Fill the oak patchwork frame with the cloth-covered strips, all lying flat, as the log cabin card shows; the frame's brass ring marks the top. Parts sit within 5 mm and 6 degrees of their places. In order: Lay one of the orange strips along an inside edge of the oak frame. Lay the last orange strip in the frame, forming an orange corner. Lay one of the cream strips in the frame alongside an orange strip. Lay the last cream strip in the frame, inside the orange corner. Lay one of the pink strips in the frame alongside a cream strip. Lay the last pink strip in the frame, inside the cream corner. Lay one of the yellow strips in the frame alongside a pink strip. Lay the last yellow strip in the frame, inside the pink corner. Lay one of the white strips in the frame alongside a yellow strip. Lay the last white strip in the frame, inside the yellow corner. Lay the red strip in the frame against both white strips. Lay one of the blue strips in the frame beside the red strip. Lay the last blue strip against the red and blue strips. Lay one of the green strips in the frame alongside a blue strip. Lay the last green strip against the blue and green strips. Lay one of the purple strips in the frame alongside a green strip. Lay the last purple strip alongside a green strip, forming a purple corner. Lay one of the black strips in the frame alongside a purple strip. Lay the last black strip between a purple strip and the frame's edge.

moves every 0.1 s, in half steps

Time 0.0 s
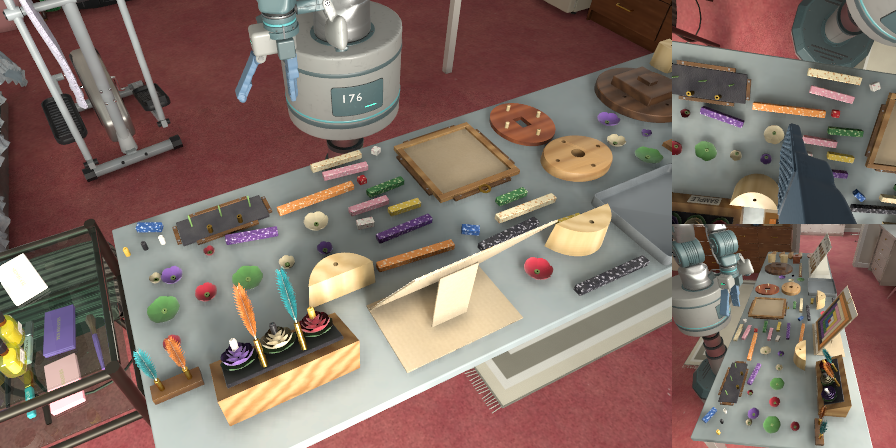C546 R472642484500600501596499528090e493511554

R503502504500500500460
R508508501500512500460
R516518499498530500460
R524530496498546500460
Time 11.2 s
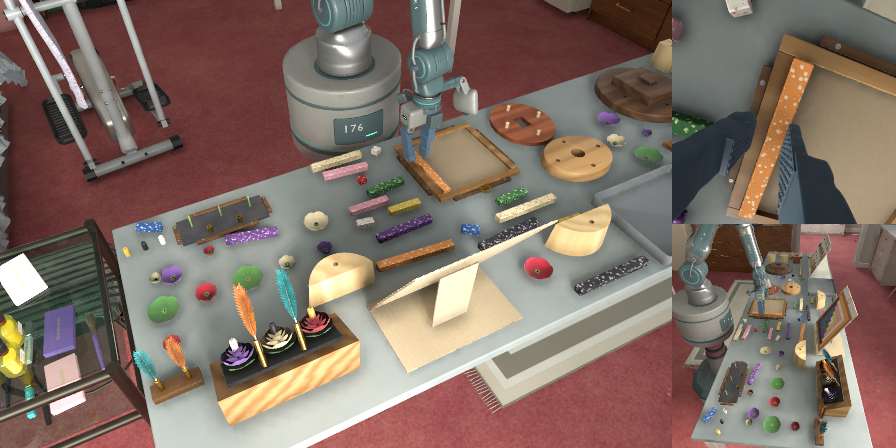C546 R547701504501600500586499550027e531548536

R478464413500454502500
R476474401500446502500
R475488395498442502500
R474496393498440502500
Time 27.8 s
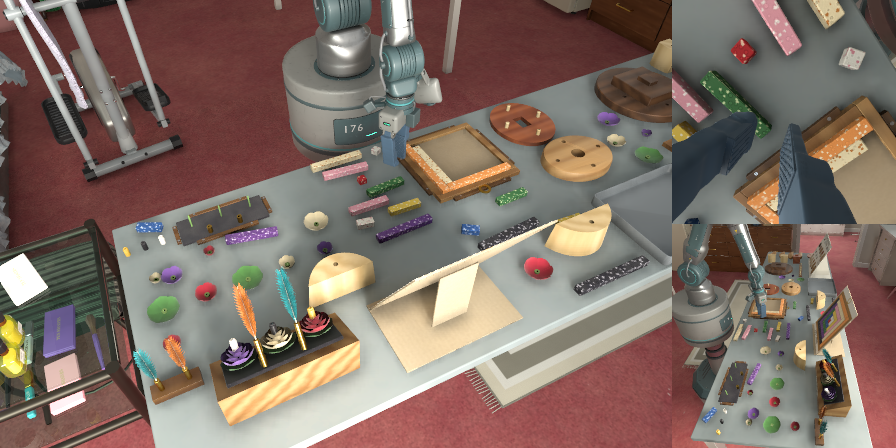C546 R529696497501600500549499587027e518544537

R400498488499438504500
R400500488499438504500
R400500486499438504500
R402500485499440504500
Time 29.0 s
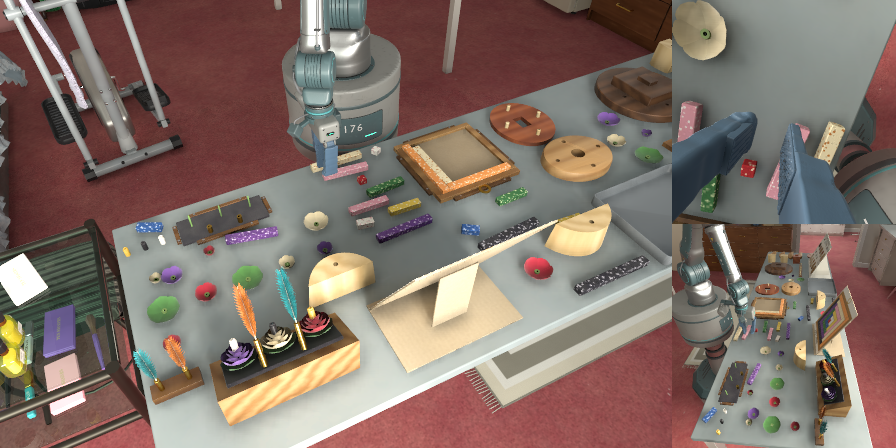C546 R486695490501600500461500592027e494544534

hold
hold
B496502500
B485507500
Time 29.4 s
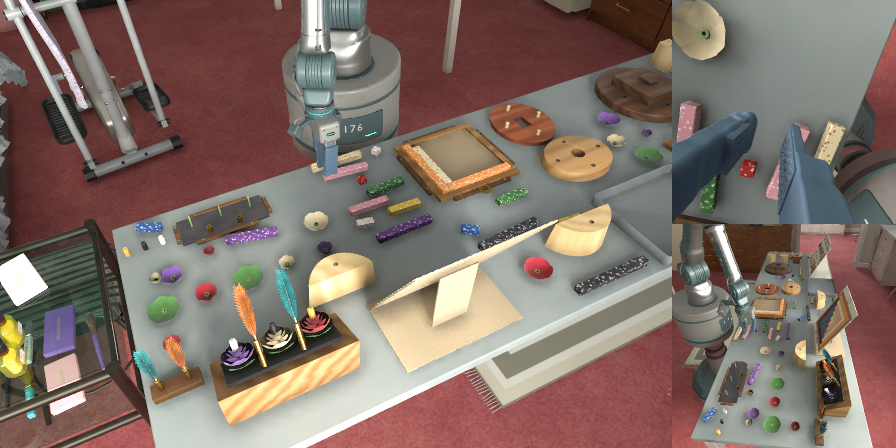C546 R487695491500600500461500592027e494544535

B470514500
B460519500
B457520500
B461519501
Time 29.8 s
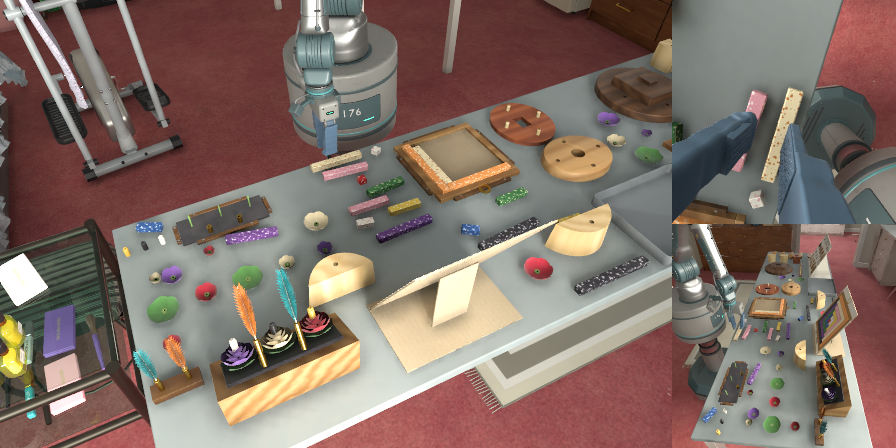C546 R486694508501600499461501592027e497544551

B473513501
hold
hold
hold
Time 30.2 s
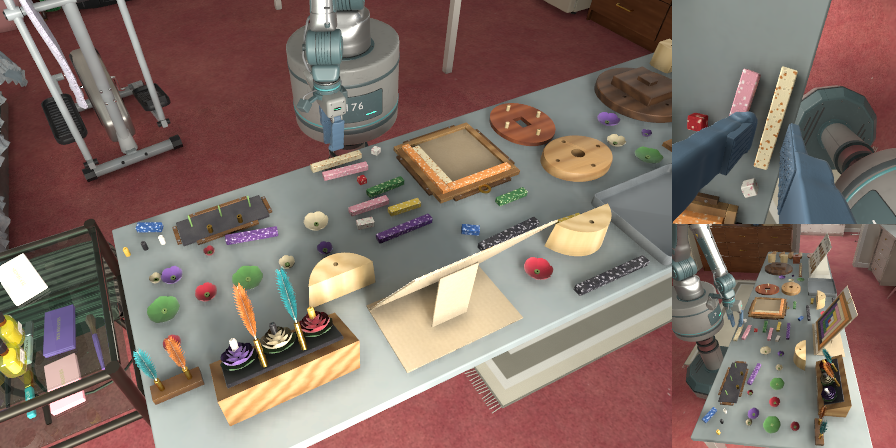C546 R490695513500600500461500592027e500545556

hold
hold
hold
hold
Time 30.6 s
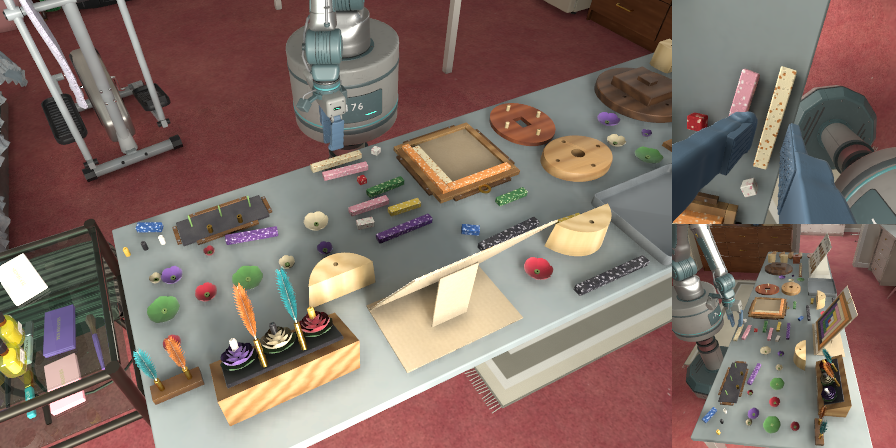C546 R490695514500600500461500592027e499544556

R518516509
R533530516
R546542520
R548546520
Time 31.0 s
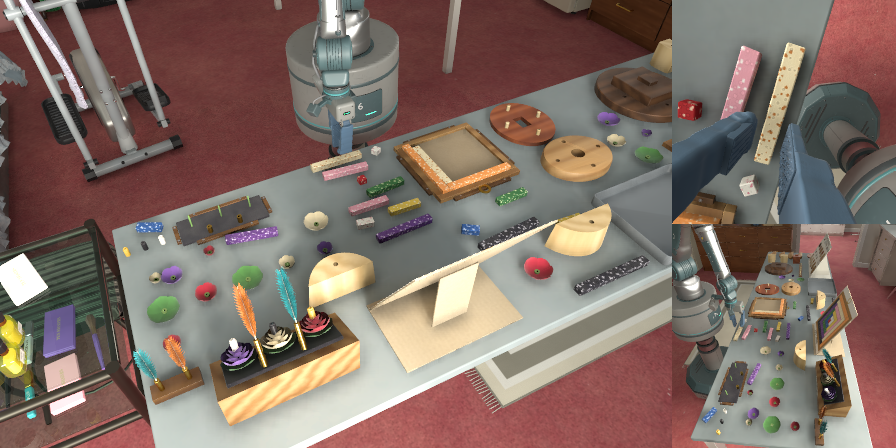C546 R496701516500600500461500592027e502547552

R535546514
R518540509
R505532503
R503526504
